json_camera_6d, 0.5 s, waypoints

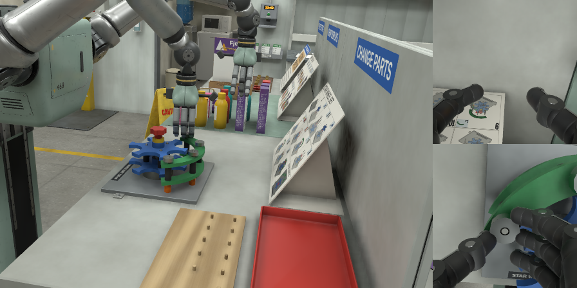R -98 -39 1216, -6 94 34, 1 34 -94, 17, tips 0 -17 144, 23 14 146, 0 17 146, -23 11 144. L 90 -185 1366, -6 94 33, 16 -31 94, 41, tips 0 30 145, 23 -102 129, 0 -28 146, -23 -100 131. Base. Camera 495, 6 -94 -34
{"right": {"position": [-0.098, -0.039, 1.216], "rotation": [0.998, 0.054, 0.032, 0.012, 0.341, -0.940], "gripper": 0.017, "thumb": [0.000, -0.017, 0.144], "index": [0.023, 0.014, 0.146], "middle": [0.000, 0.017, 0.146], "ring": [-0.023, 0.011, 0.144]}, "left": {"position": [0.090, -0.185, 1.366], "rotation": [-0.985, -0.108, 0.132, 0.160, -0.313, 0.936], "gripper": 0.041, "thumb": [0.000, 0.030, 0.145], "index": [0.023, -0.102, 0.129], "middle": [0.000, -0.028, 0.146], "ring": [-0.023, -0.100, 0.131]}, "base": [0.000, 0.000, 0.000]}

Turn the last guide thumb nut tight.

{"right": {"position": [-0.093, -0.041, 1.222], "rotation": [0.519, 0.321, -0.792, -0.852, 0.130, -0.506], "gripper": 0.002, "thumb": [0.000, 0.001, 0.136], "index": [0.023, 0.005, 0.143], "middle": [0.000, 0.004, 0.143], "ring": [-0.023, 0.006, 0.143]}, "left": {"position": [0.090, -0.185, 1.366], "rotation": [-0.985, -0.108, 0.132, 0.160, -0.313, 0.936], "gripper": 0.041, "thumb": [0.000, 0.030, 0.145], "index": [0.023, -0.102, 0.130], "middle": [0.000, -0.028, 0.146], "ring": [-0.023, -0.104, 0.128]}, "base": [0.000, 0.000, 0.000]}
